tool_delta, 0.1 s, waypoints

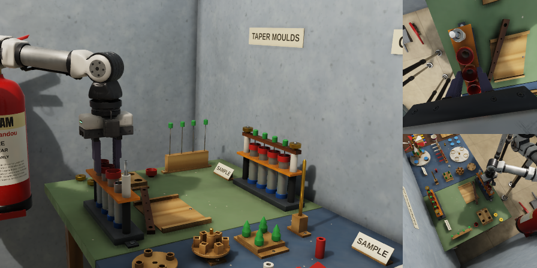R -207 306 970, 0 100 0, 87 0 50, 33. Base. Camera 1237, 1 23 97, 100 -3 0

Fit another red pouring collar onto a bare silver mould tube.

R500500501500500500515 B499500500
